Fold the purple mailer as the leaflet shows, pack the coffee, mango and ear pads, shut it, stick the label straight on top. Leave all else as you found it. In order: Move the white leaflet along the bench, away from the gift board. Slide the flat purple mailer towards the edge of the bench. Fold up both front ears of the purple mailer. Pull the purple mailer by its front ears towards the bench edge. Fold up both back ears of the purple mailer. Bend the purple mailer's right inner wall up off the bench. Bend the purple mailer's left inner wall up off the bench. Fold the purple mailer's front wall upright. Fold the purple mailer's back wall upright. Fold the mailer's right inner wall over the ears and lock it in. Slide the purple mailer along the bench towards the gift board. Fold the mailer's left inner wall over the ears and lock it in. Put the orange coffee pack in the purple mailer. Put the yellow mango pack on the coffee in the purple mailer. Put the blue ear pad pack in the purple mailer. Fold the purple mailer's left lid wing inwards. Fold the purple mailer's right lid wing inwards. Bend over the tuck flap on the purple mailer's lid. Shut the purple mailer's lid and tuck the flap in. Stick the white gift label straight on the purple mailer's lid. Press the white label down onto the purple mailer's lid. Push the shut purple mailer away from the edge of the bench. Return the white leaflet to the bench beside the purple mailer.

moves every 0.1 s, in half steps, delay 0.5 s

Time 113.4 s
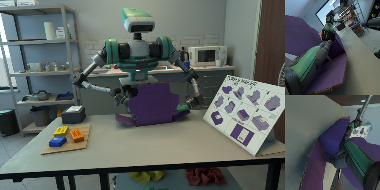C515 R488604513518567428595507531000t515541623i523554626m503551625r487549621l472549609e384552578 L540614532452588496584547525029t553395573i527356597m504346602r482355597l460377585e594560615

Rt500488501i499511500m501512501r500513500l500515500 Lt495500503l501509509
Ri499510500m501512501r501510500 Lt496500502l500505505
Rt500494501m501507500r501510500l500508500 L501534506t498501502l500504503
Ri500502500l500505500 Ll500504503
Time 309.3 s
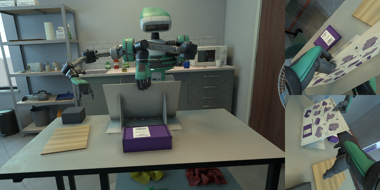C515 R414569515510597478584480450072t515488623i515605623m507544574r490541566l478539559e396513617 L496553498502586550505450586000t515461624i521449626m505449625r487451621l473451609e569509540

Lt500503499i500492500m500493500r500493500l500494500
Lt500509500i500486498m500488500r500492500l499487500
Lt500511500i500485498m500488500r500488501l499485500
Lt500506501i500489500r500490501
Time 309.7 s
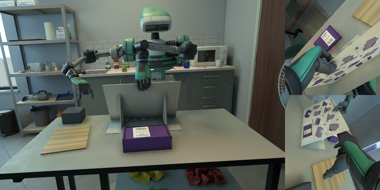C515 R414569516510597478584480450072t515488623i515605623m507544574r490541566l478539559e396513617 L496553498502587550505450586001t515464624i521449626m505448625r488450621l473450609e569509540

Lt500501500r500493500l500493500
L500498500r500497500
Li500501500
hold
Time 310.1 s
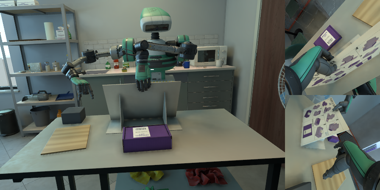C515 R414569516510597478584480450072t515488623i515605623m507544574r490541566l478539559e396513617 L496553498502587550505450586012t515469624i521443625m505440625r487443621l473443609e569509540

hold
hold
hold
hold
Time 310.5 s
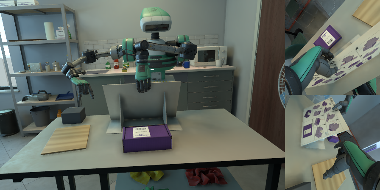C515 R414569515510597478584480450072t515488623i515605623m507544574r490541566l478539559e396513617 L496553498502587550505450586027t515474624i521432625m505433625r487433621l473430609e569509540

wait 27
L505482489500496500500t500502500i500497500m499497500r500497500l500497500
L509464478500492500500t500503500i500496500m499496500r500496500l500496500
L511454472500490500500t500505500i500495500m500495500r500494500l500495500
L509454471500492500500r500497500l500497500e483460504
L505450470498494500500t500507500i500493500m500493500r500493500l500493500e478446507
L504446476t500503500i500497500m500497500r500497500l500497500e475444510
Re500494500 L508442502t500507500i500493500m500493500r500493500l500494500e501448504
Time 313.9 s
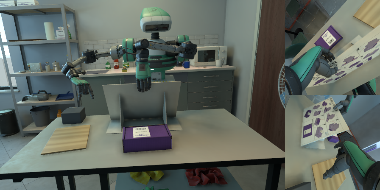C515 R414569515510597478584480450072t515488623i515605623m507544574r490541566l478539559e396513617 L497551496501587550503450586029t515475624i521431625m504431625r487431622l473428609e568508540

L517444533t500503500i500498500m500498500r500498500l500498500e542456498
L532464555496504499500t500507500i500493500m500493500r500493500l500495500e576476491
L540472565494506501500t500502500i500498500m500498500r500498500l500498500
L548486573492508500500t500507500i500493500m500494500r500493500l500493500
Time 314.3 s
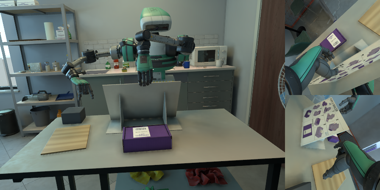C515 R414569515510597478584480450072t515488623i515605623m507544574r490541566l478539559e396513617 L498540490499587550498450587042t515482624i521424625m504424625r487424622l473422609e564500541

L551492578487510501500t500502500i500498500m500498500r500498500l500498500
L552498576487510501500t500507500i500494500m500494500r500494500l500495499
L555500573487508501500t500511500i500490500m500490500r500490500l500492497e585496516
L559502563487508501500t500515500i500486500m500485500r500487500l500489496
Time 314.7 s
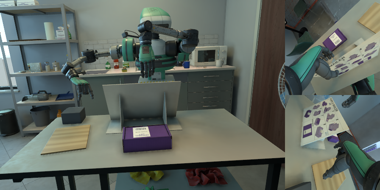C515 R414569515510597478584480450072t515488623i515605623m507544574r490541566l478539559e396512617 L503530497500588547500453588054t515487624i521419625m504418625r487418622l473417609e572491541

L562504558485508501500t500516499i500485499m500483500r500487500l499487494
L565504555485506501500t500511499i500490499r500491500
L560504549485506501500i500494499r500492500l499493496
L538504532
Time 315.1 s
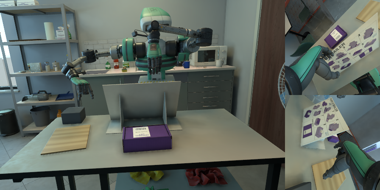C515 R414569516510597478584480450072t515488623i515605623m507544574r490541566l478539559e396513617 L514529513502592539506461592065t515493624i521413626m504413625r487412622l473413610e592490542

hold
L500500500
hold
hold
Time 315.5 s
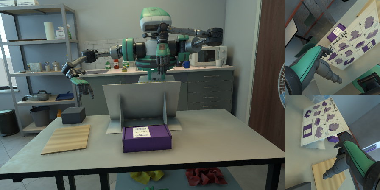C515 R414569515510597478584480450072t515488623i515605623m507544574r490541566l478539559e396513617 L527531525503596528510472595096t515511623i521395625m504395625r487397622l473401605e610491548

hold
hold
hold
hold
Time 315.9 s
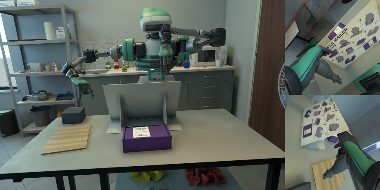C515 R414569515510597478584480450072t515488623i515605623m507544574r490541566l478539559e396512617 L530531528503597526512474596096t515512623i521395625m504394625r487393622l473399604e616491550

hold
hold
hold
hold
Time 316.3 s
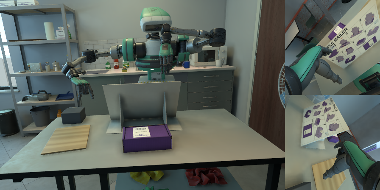C515 R414569516510597478584480450072t515488623i515605623m507544574r490541566l478539559e396512617 L530531528503597526512474596096t515512623i521395625m504394625r487393622l473399604e616491550

hold
hold
hold
hold
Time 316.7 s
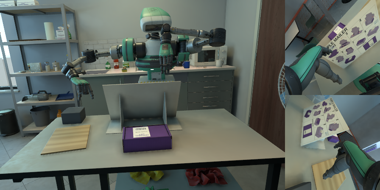C515 R414569515510597478584480450072t515488623i515605623m507544574r490541566l478539559e396512617 L530531527503597526512474596096t515512623i521395625m504394625r487393622l473399604e616491550

hold
hold
hold
hold
